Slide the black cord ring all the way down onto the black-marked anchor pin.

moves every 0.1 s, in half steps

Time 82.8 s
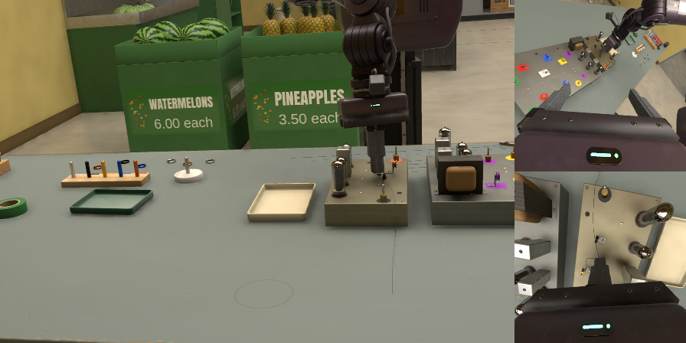C518 R545594521503599483400501491000e504497591 L631542548421558481451459577110e708517633

R506498504482472498500
R504498505485476499500
R503502503489484500500
R501506504493490498500
hold
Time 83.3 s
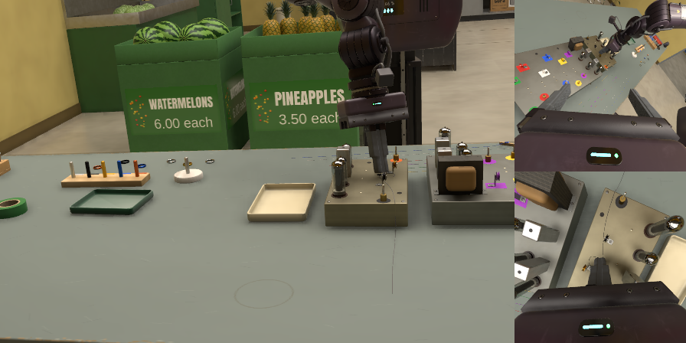C518 R547595522508596472404500472000e497498594 L631542548421558481451459577110e708517633

hold
hold
R499500503
R498502501
hold
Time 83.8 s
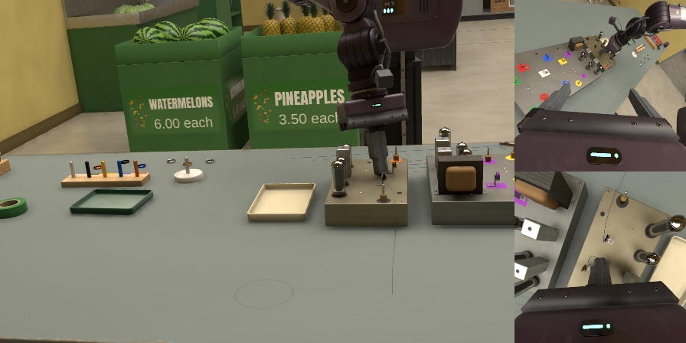C518 R547595522508596472404500472000e496498594 L631542548421558481451459577110e708517633

R498502501
hold
hold
hold
hold
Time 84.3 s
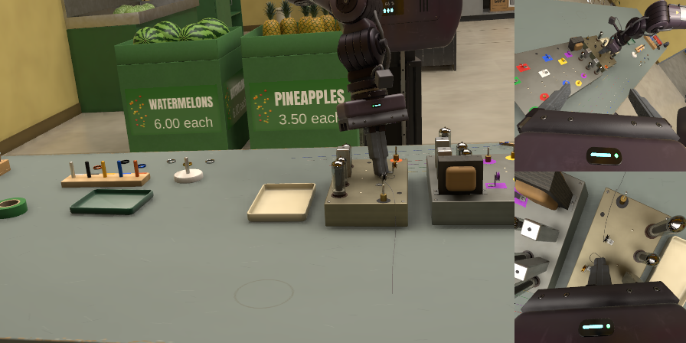C518 R547595522508596472404500472000e497498594 L631542548421558481451459577110e708517633

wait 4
R497502503
R497502508
R494502513
R491502516
R491502516
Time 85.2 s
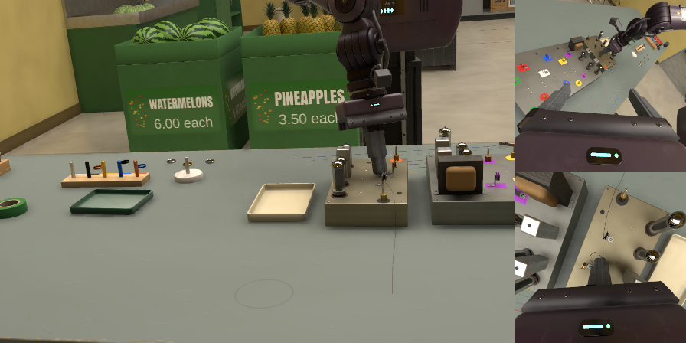C518 R547595523508595471404500472000e495498595 L631542548421558481451459577110e708517633

R490502514
R492502512
R495502508
hold
hold
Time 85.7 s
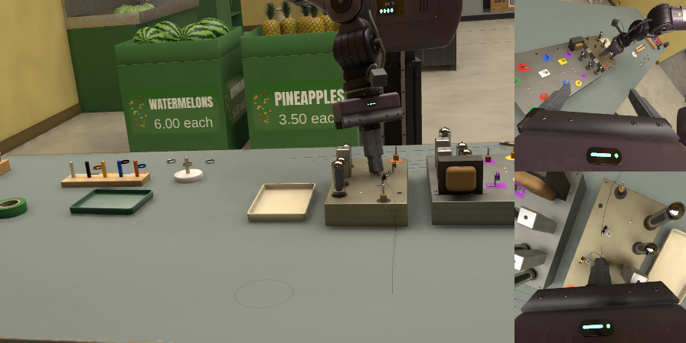C518 R545595525508595472404500472000e493498596 L631542548421558481451459577110e708517633

hold
R497494503500500500512
R497490503503500501500
R498490505510502503500
R498494507519506504500
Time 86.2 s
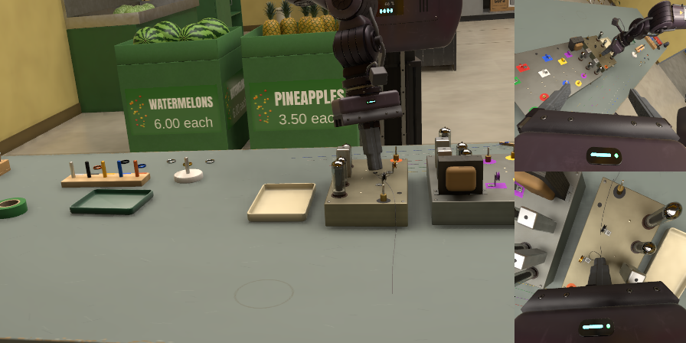C518 R545594526507597475404500472000e494497595 L630542548421559481451459577110e708517633

R497498510524510506500
R496500512526512507500
R494500513526512507500
R496498512526510505500
R497498508516506503500
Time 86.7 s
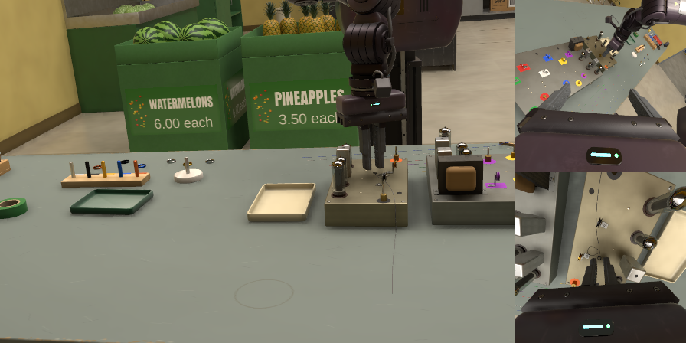C518 R544594528500600498402500482012e507498590 L631542548421559481451459577110e708517633

hold
hold
hold
R501502502500496500500
R500506500500492500500
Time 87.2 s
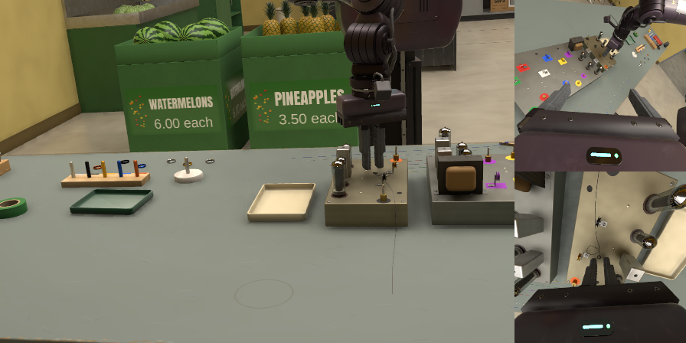C518 R544594528500600501402500482012e509499590 L630542548421559481451459577110e708517633

R500508500498492501500
R498506501
R497504503500498500500
hold
hold
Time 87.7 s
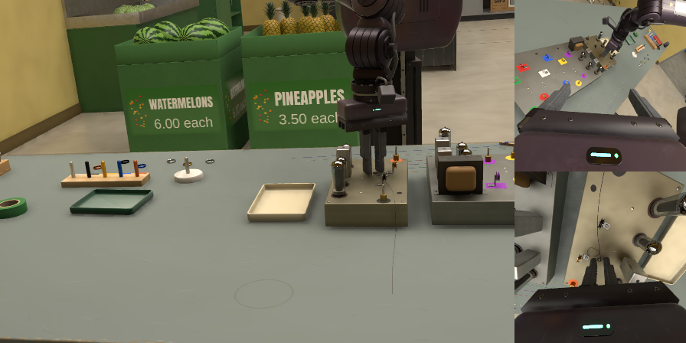C518 R544596528499600500402499478012e509499589 L631542548421559481451459577110e708517633

hold
R501500502
R501504502
hold
R499504503
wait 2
